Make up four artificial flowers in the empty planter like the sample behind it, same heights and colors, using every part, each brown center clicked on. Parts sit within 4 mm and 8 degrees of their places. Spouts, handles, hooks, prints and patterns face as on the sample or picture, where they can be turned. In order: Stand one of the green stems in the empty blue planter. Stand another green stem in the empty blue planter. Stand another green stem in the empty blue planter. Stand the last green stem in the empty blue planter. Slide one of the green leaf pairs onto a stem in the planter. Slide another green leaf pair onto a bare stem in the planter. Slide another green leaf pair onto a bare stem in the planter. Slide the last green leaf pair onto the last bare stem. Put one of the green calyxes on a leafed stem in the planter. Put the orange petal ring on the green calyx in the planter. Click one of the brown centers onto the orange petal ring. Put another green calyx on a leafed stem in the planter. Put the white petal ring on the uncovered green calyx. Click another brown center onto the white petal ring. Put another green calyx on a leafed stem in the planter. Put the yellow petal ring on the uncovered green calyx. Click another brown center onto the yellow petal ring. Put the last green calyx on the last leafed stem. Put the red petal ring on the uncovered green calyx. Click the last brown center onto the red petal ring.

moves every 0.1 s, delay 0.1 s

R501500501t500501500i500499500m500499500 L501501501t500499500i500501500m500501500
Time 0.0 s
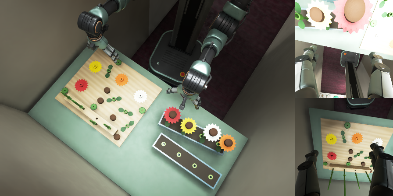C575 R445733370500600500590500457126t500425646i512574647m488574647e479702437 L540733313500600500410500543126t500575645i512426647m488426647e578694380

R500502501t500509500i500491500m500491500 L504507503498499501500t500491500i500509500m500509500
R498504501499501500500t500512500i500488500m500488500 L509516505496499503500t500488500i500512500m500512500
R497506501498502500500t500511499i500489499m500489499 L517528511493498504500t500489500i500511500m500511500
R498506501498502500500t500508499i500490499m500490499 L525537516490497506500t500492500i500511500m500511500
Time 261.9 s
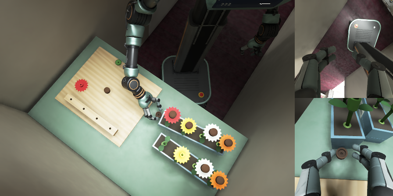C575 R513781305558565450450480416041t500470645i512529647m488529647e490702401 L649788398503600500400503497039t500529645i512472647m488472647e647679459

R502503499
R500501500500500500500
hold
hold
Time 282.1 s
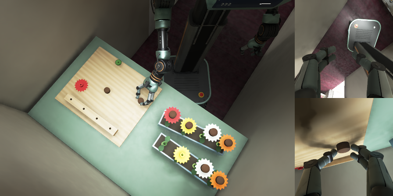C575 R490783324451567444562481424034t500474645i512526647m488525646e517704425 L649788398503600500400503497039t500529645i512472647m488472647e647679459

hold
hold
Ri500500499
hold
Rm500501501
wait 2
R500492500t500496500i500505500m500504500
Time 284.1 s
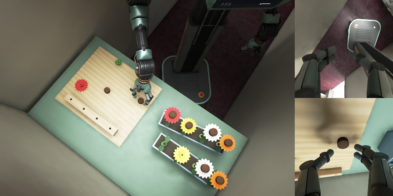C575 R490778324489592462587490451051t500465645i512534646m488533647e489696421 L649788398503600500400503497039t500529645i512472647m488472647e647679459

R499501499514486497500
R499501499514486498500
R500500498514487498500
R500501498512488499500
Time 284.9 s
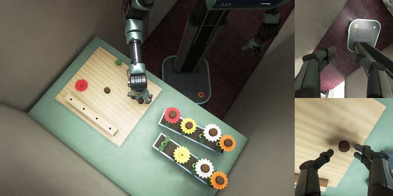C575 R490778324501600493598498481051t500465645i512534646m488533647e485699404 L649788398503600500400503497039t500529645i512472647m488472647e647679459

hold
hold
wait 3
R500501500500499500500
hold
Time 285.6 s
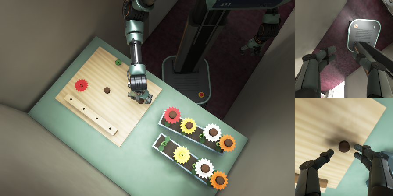C575 R490778324501600494598498481051t500465645i512534646m488533647e486700403 L649788398503600500400503497039t500529645i512472647m488472647e647679459

R500505500t500505500i500495500m500495500
R500513500
R500517500t500505500m500495500
R501514501t500505500i500495500m500494500
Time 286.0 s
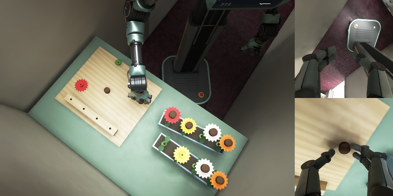C575 R490781324501600495598498482043t500469646i512530646m488529647e487700403 L649788398503600500400503497039t500529645i512472647m488472647e647679459

R500509501t500505500m500495500
R500504500t500505500i500496500m500495500
Rt500505500i500496500m500494500
Rt500505500i500496500m500494500
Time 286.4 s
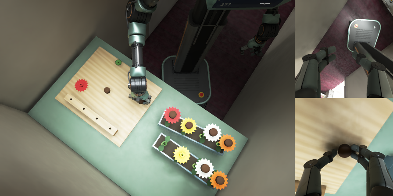C575 R490784324501600495598498482032t500475646i512525646m488524647e489702402 L649788398503600500400503497039t500529645i512472647m488472647e647679459

Rt500505500i500496500m500494500
Rt500500499i500496501m500499500
Rt500501499i500501500m500498499
Rt500505498i500498499m500496498
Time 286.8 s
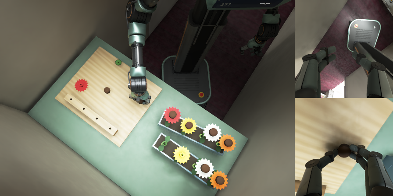C575 R490784324501600494598498482027t500477646i512522647m488521647e489702402 L649788398503600500400503497039t500529645i512472647m488472647e647679459

Rt500509498i500496498m500493498
R500497500t500511497i500494498m500492498
R500486500
R499477493t500509498
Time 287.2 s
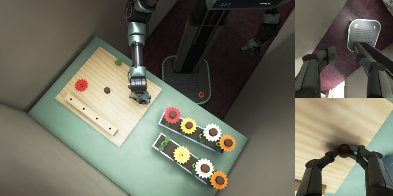C575 R490782324501600495598498482025t500479645i512522646m488520647e489701402 L649788398503600500400503497039t500529645i512472647m488472647e647679459

R497473480500498500500
R496473464501496500500
R496475454501495500500
R497478448501495500500
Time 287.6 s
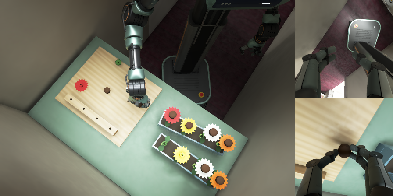C575 R488771314501600495599498485024t500479646i512522646m488520647e486700397 L649788398503600500400503497039t500529645i512472647m488472647e647679459

R498479446500494500500
R500481447500494500500
R501481447500494500500
R504481447500494500500
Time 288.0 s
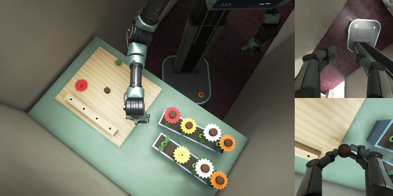C575 R488762291502600496600498494024t500479646i512522646m488520647e491702376 L649788398503600500400503497039t500529645i512472647m488472647e647679459

R507480446500493501500
R511480448500493501500
R516479449500493500500
R522479453499493500500
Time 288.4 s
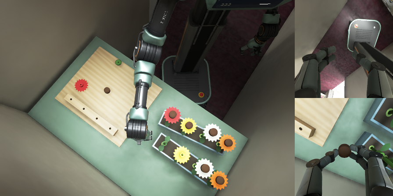C575 R491754269502600497600498503024t500479646i512522646m488520647e500696352 L649788398503600500400503497039t500529645i512472647m488472647e647679459

R528478456499492500500
R535479462499492501500
R541479470499492501500
R547482478499492500500
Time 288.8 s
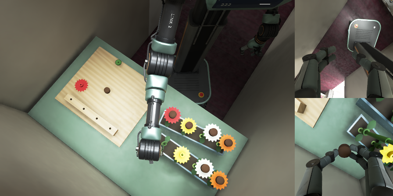C575 R504745251503600496599498515024t500479646i512522646m488520647e510685334 L649788398503600500400503497039t500529645i512472647m488472647e647679459

R551484485499491500500
R552486491499491500500
R548490497499492500500
R540493500500493500500
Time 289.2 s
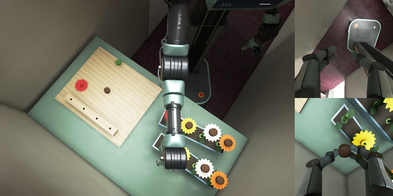C575 R525738246503600495596498527024t500479646i512522646m488520647e523680328 L649788398503600500400503497039t500529645i512472647m488472647e647679459

R526497501500496500500
R515498501500498499500
R505500501
hold
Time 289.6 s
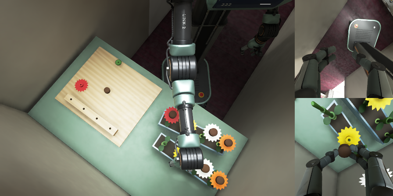C575 R535736246504600496594498533024t500479646i512522646m488520647e530680327 L649788398503600500400503497039t500529645i512472647m488472647e647679459

hold
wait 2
R500500501
hold
hold
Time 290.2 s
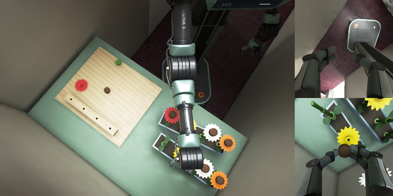C575 R535736246504600496594498533024t500479646i512522646m488520647e530680327 L649788398503600500400503497039t500529645i512472647m488472647e647679459

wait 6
R505506511501500501500
R509512520501500502500
R508514517
R502510507
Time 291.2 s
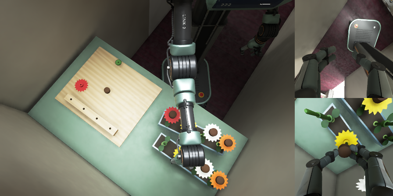C575 R537738250503600497594499533024t500479646i512522646m488520647e531684331 L649788398503600500400503497039t500529645i512472647m488472647e647679459

R500509500
R499510500501500500500
R500509500
R500509500
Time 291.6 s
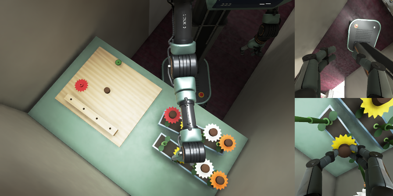C575 R538743251502600497595499533024t500479646i512522646m488520647e532685332 L649788398503600500400503497039t500529645i512472647m488472647e647679459

hold
R500502501
hold
hold
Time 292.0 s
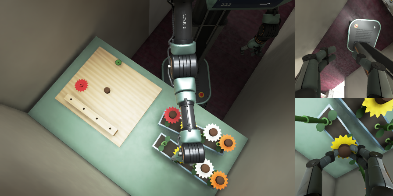C575 R538745251502600497595499533024t500479646i512522646m488520647e532685332 L649788398503600500400503497039t500529645i512472647m488472647e647679459

R500502500t500519492i500486496m500484494
Rt500533482i500475490m500473488
R500502500t500541473i500467484m500465482
R500504500i500467484
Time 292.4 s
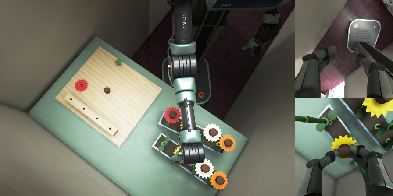C575 R538745251502600498595499533022t500481645i512521646m488519646e532684332 L649788398503600500400503497039t500529645i512472647m488472647e647679459

R500507501i500466484m500465482
R500511501t500535478i500469486m500467484
R499516502t500538475i500466484m500464482
R498519502
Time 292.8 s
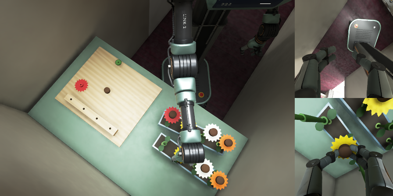C575 R538746251502600497595499533021t500482644i512522646m488519646e532684331 L649788398503600500400503497039t500529645i512472647m488472647e647679459

R498523503m500465482
R498525504t500538475
R498525504
R498523505
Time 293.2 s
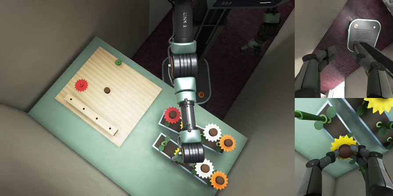C575 R538747250503600495595499533021t500483643i512522645m488520646e532683331 L649788399503600499400503497039t500529645i512472647m488472647e647679458

R497514505
R497505505
R498499503
R499495502
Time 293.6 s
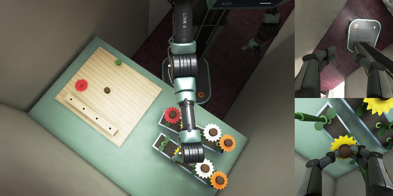C575 R538746251503600497595499533021t500482643i512522646m488519646e532684331 L649788398503600500400503497039t500529645i512472647m488472647e647679459

R499494502
Rt500534480i500470487m500469485
Rt500530485i500474490m500473489
Rt500528486i500476491m500474490
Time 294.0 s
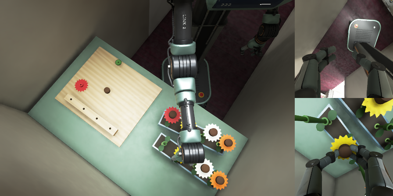C575 R538744251502600497595499533021t500482643i512522646m488519646e532685332 L649788398503600500400503497039t500529645i512472647m488472647e647679459

Rt500529485m500474489
hold
hold
R500503501t500516494i500487497m500486496
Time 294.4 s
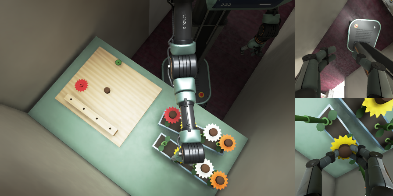C575 R538744251502600498595499533022t500482644i512522646m488519646e532685332 L649788398503600500400503497039t500529645i512472647m488472647e647679459

R499506500t500499500i500499500m500499500
Rt500499500i500501500m500501500
Rt500498500i500503500m500502500
Rt500498500i500504500m500504500
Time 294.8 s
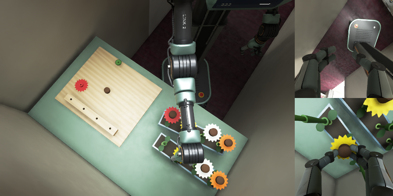C575 R538746251502600498595499533026t500478645i512523646m488521647e532684332 L649788398503600500400503497039t500529645i512472647m488472647e647679459

Rt500492500i500508500m500510500
Rt500490500i500508500m500511499
R501499501t500491500i500505500
R501490501t500495501m500503500
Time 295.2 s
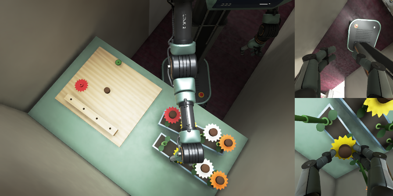C575 R538746251502600497595499533043t500470645i512531647m488531647e532684332 L649788398503600500400503497039t500529645i512472647m488472647e647679459

R499480501499500500500
R491470507497499500500
R481464514495499501500
R471464522494500501500
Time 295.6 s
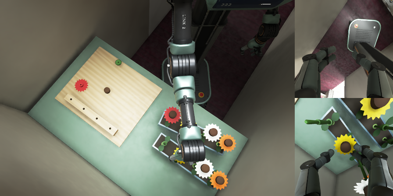C575 R535736252502600494594500533048t500467646i512532647m488532647e531686333 L649788398503600500400503497039t500529645i512472647m488472647e647679459

R466469527495500500500
R462478531496499500500
R460488534497499500500
R459501537498499500500
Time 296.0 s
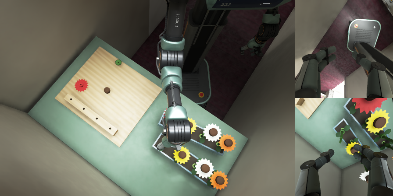C575 R521724263501599487594503534048t500467646i512532647m488532647e522695343 L649788398503600500400503497039t500529645i512472647m488472647e647679459

R461512537
R464523535
R468531533502499500500
R471537530503499500500
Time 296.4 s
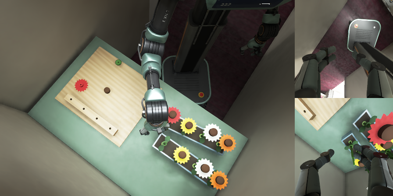C575 R505729278501599485594504534048t500467646i512532647m488532647e503701359 L649788398503600500400503497039t500529645i512472647m488472647e647679459

R473540528504500500500
R475542525505500499500
R476542523506499499500
R480535519506499500500
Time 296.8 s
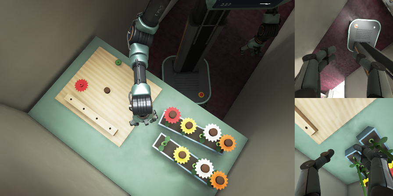C575 R494746290502600492593501536048t500467646i512532647m488532647e491701372 L649788398503600500400503497039t500529645i512472647m488472647e647679459

R485527514505500500500
R492515507
R497505502
hold
